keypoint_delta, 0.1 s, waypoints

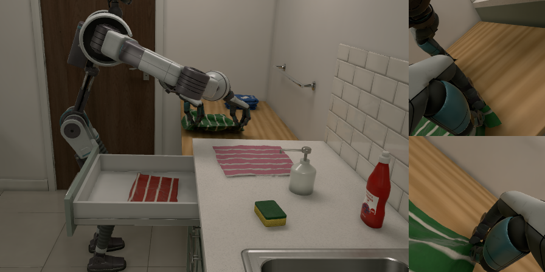R 220 622 2003, 5 100 1, 97 -5 26, 0, tips 22 50 151, 30 68 153, 6 69 153. L -27 620 1995, 7 100 -1, -97 7 21, 0, tips 21 -50 151, 29 -68 154, 6 -68 153. Base. Camera 1503, 2 33 94, 100 -5 0

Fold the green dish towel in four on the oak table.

R510475507497500500497500499t500505498i500497499m500500499 L508476506493500500502500498t501495498i500507498m500499500 B499500500
